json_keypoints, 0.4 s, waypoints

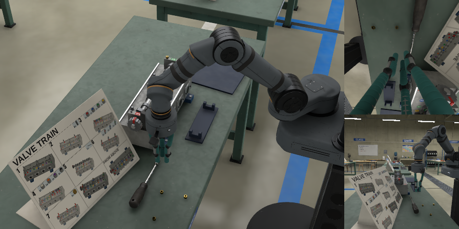R 503 314 96, -1 -1 -100, 65 76 -1, 20. Base. Camera 58 1404 1320, 27 -70 -66, -93 -36 1
{"arm": {"points": [504.1, 315.2, 216.3, 490.3, 299.0, 96.5, 516.2, 329.3, 96.1]}, "base": [0.0, 0.0, 0.000]}

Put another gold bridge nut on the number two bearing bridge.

{"arm": {"points": [479.0, 380.3, 169.6, 473.9, 360.2, 49.8, 483.3, 399.0, 49.5]}}
